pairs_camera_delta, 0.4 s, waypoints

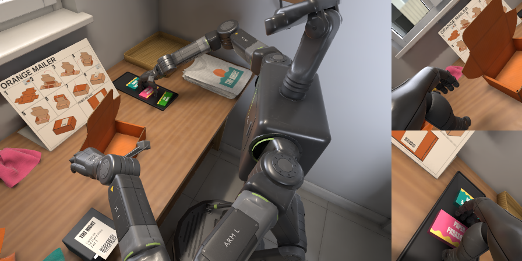R -244 -201 1302, -9 65 75, -88 -41 26, 71, tips 15 3 125, 21 90 126, 4 89 126, -13 91 122, -27 92 108. L -296 120 746, -29 54 79, 75 64 -16, 62, tips 15 -8 124, 21 -85 125, 4 -86 125, -12 -86 122, -26 -83 111. Base. Camera 856, 10 -68 -73

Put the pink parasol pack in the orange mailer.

R: position x=+0 y=+1 z=+0 rotation rx=-0.2 ry=+0.3 rz=+0.0 grip=-5 thumb thumb_x=+0 thumb_y=+4 thumb_z=+0 index index_x=+0 index_y=-2 index_z=+0 middle middle_x=+0 middle_y=-5 middle_z=+0 ring ring_x=+0 ring_y=-4 ring_z=+0 little little_x=+0 little_y=-7 little_z=+1 | L: position x=-1 y=+1 z=+0 rotation rx=+0.1 ry=+0.0 rz=+0.0 grip=-1 thumb thumb_x=+0 thumb_y=+0 thumb_z=+0 index index_x=+0 index_y=-1 index_z=+0 middle middle_x=+0 middle_y=+0 middle_z=+0 little little_x=-1 little_y=-3 little_z=-1
